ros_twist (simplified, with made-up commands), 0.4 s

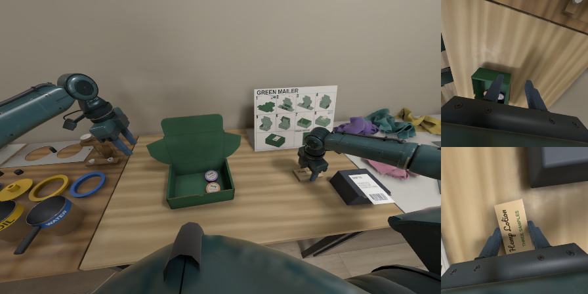R 430 -458 18, 0 -26 -97, -100 -3 1, 54. L 530 226 192, -1 -19 -98, 100 -2 0, 45. Base. Head -10 43. Camera 111 -15 536, 72 -13 -68, -18 -98 0

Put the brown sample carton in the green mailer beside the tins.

right_twist: {linear: {x: 0.000, y: 0.002, z: 0.146}, angular: {x: 0.00, y: 0.00, z: 0.00}}
right_gripper: {position: 0.050}
left_twist: {linear: {x: 0.000, y: 0.000, z: 0.000}, angular: {x: 0.00, y: 0.00, z: 0.00}}
left_gripper: {position: 0.045}
cmd_vel: {linear: {x: 0.000, y: 0.000}, angular: {z: 0.000}}
head: {pan: 0.00, tilt: 0.00}
